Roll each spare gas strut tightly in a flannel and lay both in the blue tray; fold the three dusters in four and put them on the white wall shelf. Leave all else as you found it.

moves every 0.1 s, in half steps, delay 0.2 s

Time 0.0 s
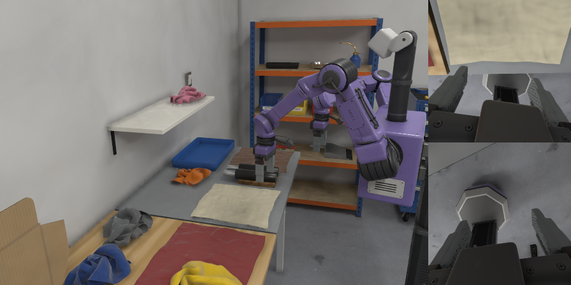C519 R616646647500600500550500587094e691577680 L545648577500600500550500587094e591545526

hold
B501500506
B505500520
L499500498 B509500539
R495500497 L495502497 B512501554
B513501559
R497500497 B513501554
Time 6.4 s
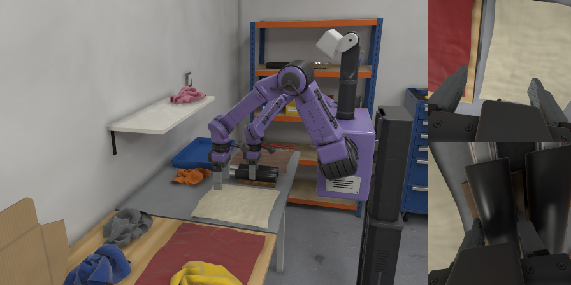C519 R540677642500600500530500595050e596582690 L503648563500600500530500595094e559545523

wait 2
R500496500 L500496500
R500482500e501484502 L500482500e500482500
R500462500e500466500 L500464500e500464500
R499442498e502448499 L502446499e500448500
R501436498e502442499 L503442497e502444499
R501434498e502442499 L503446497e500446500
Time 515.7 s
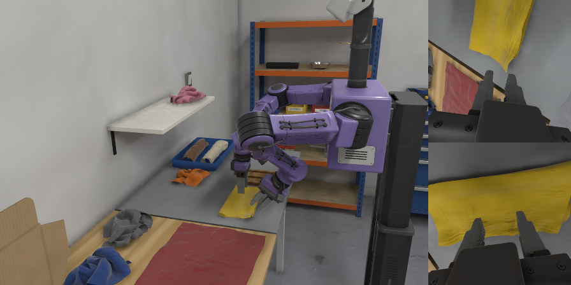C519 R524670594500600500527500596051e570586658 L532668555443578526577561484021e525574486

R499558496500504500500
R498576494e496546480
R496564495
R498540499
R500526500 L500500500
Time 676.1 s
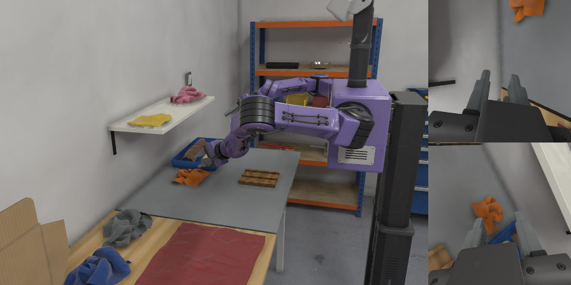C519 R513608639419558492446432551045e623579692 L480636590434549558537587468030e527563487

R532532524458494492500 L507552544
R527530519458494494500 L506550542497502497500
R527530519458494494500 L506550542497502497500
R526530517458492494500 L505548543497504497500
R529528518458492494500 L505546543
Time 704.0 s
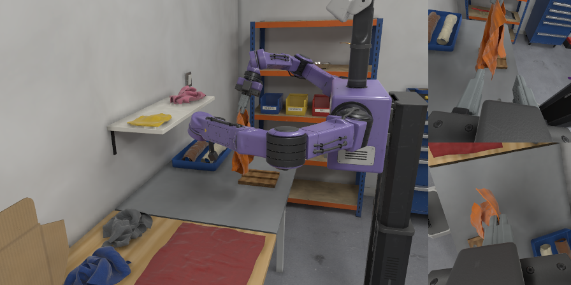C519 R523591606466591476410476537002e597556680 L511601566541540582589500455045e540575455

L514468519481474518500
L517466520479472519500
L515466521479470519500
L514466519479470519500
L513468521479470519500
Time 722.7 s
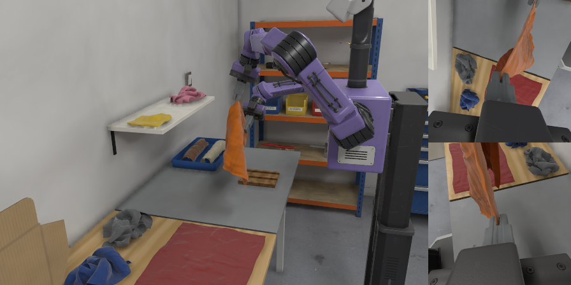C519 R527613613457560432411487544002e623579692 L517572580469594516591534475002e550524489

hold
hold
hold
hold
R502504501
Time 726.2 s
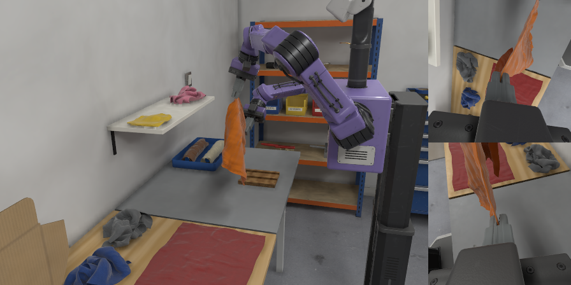C519 R528615616458560432411487544002e625580693 L516569578470594516591534475002e551524487

R513490509531502493500 L500546465505500494500
R513488509529500491500 L501546468
R511488507529500491500 L501546470503500495500
R511488507529500493500 L503546474503500495500
R510486505529500493500 L503546474503500495500
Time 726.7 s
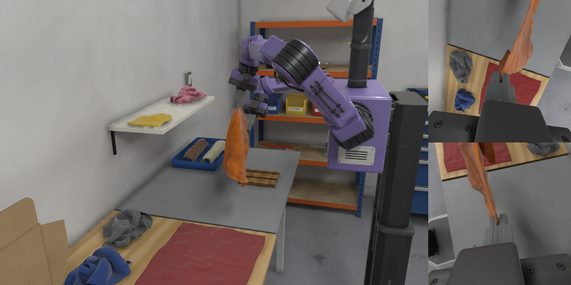C519 R531613618461575447411483542002e623576692 L516578571472594519592532476002e549529479

R511486503529502493500e471484494 L503548474503500495500
R511486501529502493500 L503548474503502495500
R511486501527502494500 L503548476503502495500
R508484500527500494500 L504548478503500495500
R510484497527500494500 L505550482503500495500e491528476
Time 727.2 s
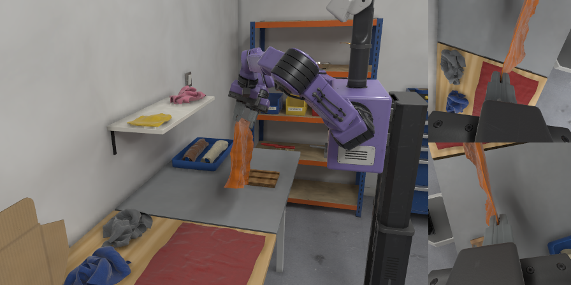C519 R533611619465586464410480539002e617572691 L517588566475595521593529476002e547534473

R509482495529500493500 L506550484e489530478
R508482493529500493500 L506550484503500495500
R506484494529500493500 L506550484
R506484494527500494500 L506548484503502495500
R505488496520500496500 L505534488
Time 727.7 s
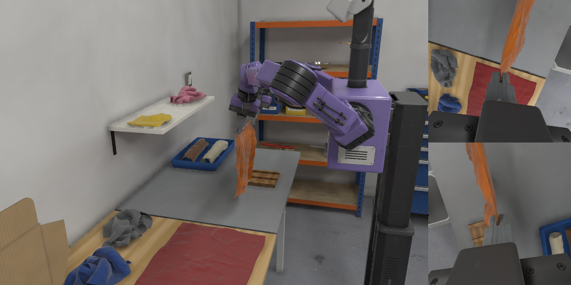C519 R535607618469593482409476535002e609565688 L518599562478595523593527477002e546539468

hold
hold
hold
hold
hold
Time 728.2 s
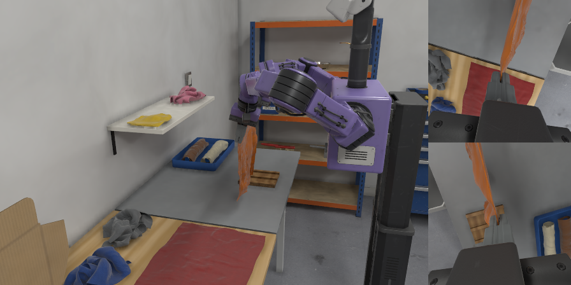C519 R536605617472596495409475532002e604560685 L518605560481595524594525476002e545543465

hold
hold
hold
hold
hold
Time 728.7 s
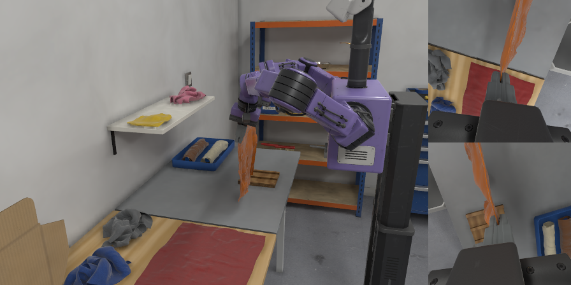C519 R536605617472596495409475532002e604560685 L518605560481595524594525476002e545543465

R519512494499500496500 L517512495497500497500
R538526486498498492500 L536522489496500493500
R551538482497498489500 L552532484493502490500
R556540483496498487500 L557534483492502488500
R552544484496498487500e507520508 L554538484492502486500
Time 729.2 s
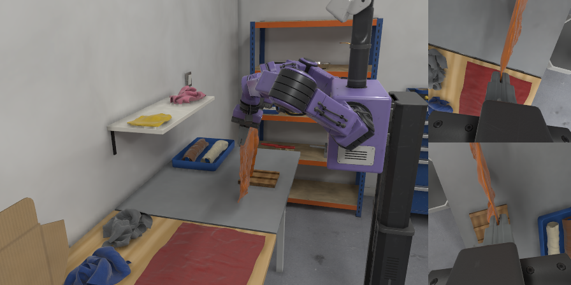C519 R539608616474596494408477532002e605560685 L522607559483596522594523476002e545543465

R544546487496498487500 L544542487492502488500e492510500
R529550491497498490500 L527548492495502491500
R513556496 L511552497
R496560501 L494558502
R483562505 L483562505
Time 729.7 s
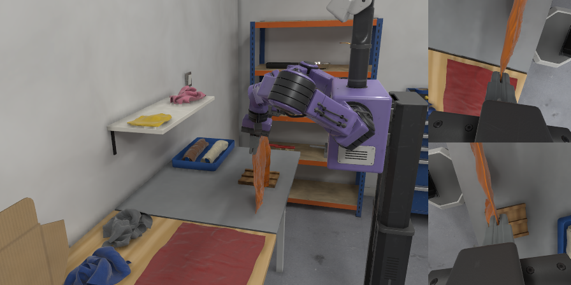C519 R548618613482598491406486531002e606564687 L531616556490598518595514473002e544544465

R467562510 L467562510
R456560513 L454560514
R446560516 L444560517e467530529
R441558518e472532492 L439558519e468534531
R437558519e470534490 L437558519e468534533
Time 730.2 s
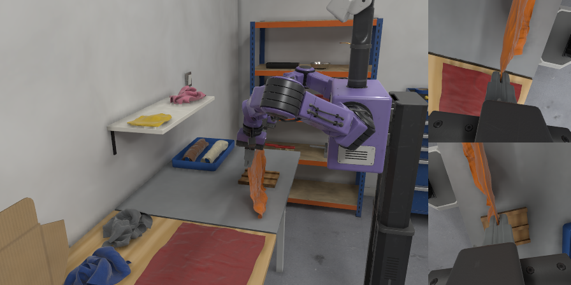C519 R543630615483598491406487531002e604569687 L525629558491598517595513473002e540548468

R437558519 L435558520e471534534
R435556520 L435556520e471534536
R435556520 L433554520e473534535
R433552520 L433552520e474536537
R433548520 L431548521
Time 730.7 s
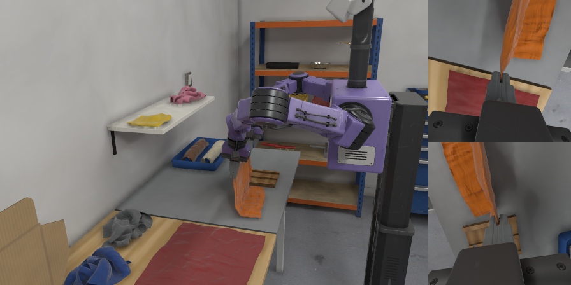C519 R530643619483598491406487531002e597576684 L512641562491598517595513473002e533555476

R431544521 L431546521
R431542521 L429542521
R429540521 L429542521
R429540521e464528471 L429540521
R429540521e466530471 L429542521
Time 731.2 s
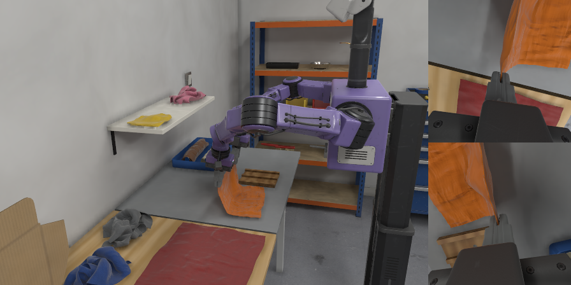C519 R515653623483598491406487531002e590581680 L497652566491598517595513473002e528562484

R431542521e465532467 L429542521
R431542521e464528463 L429542521
R434538518e463524461 L433538520
R453526512e475518472 L452526515
R475512506 L475514508
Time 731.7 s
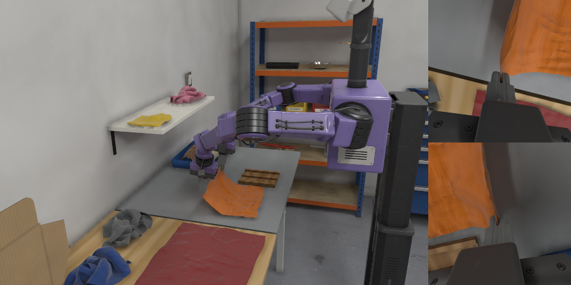C519 R501662628483598491406487531002e582586673 L482661571491598517595513473002e524570494

L492502502
hold
hold
hold
R498500501
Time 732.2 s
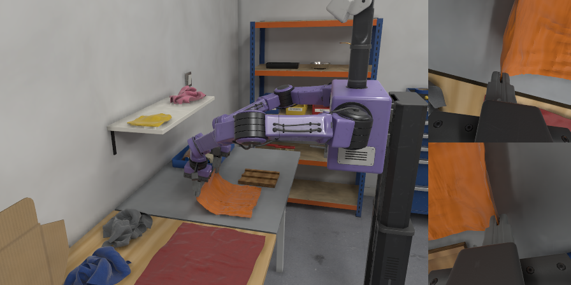C519 R496665629483598491406486531002e579589669 L478663572491598518595514473002e524575498

hold
hold
hold
hold
R518484499505500509500 L524486495501498510500
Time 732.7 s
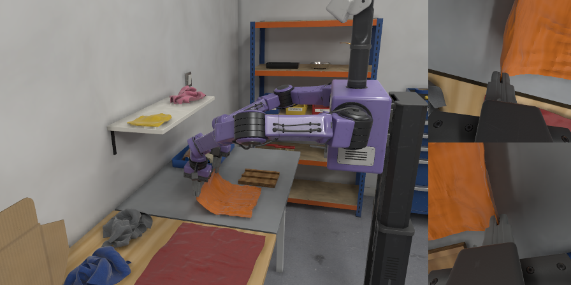C519 R496665629483598491406486531002e579589669 L478663572491598518595514473002e524575498

R536470495509502516500 L549474489501498518500e507454462
R552462493513502523500 L573468484502496527500e513438452
R560466490514504525500 L582472481502496529500e514442458
R563482487513504528500e550490541 L580486480504496528500e515452466
R562498485510504526500e549502537 L574502482506498527500e511468474
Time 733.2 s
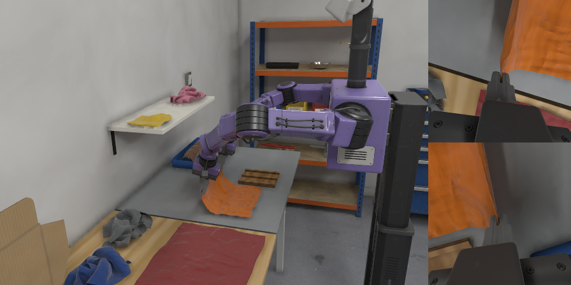C519 R502660628473596496408476531002e583585674 L485659571480596518594524475002e525569493

R564516483508502527500e547514532 L569518481508498527500e508488477
R567528480508502527500e541522525 L569530481508496527500e501512481
R571538479509502529500 L569538479509496529500
R570544477509502529500 L569544481509496529500
R567550480509502529500 L568550482509496529500
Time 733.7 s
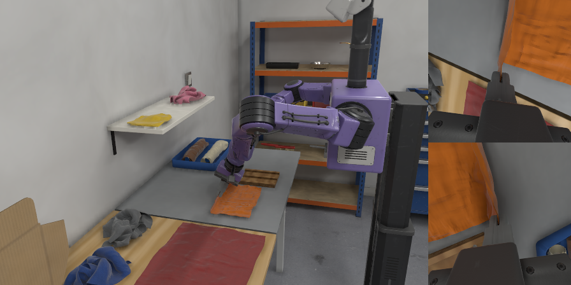C519 R515662625455589504416456531002e593586682 L501662566460589522587544479002e527563487

R563550479509504529500 L564550483511496528500
R557546483508504525500 L558546484509498524500
R553540482504502522500 L554540486508498520500
R547536484505502517500e518546497 L548536487505498517500
R543534485505502517500 L544534487505498515500
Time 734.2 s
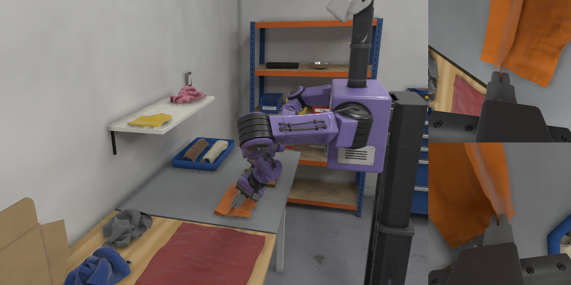C519 R529672621439578510426439529002e598594683 L514672562443578526577561484002e525574486

R542532487505502515500 L542532487505498515500
R538530488505500515500 L538530488505498515500
R529520491 L529520491503500511500e505546503
R515510495502500506500
hold
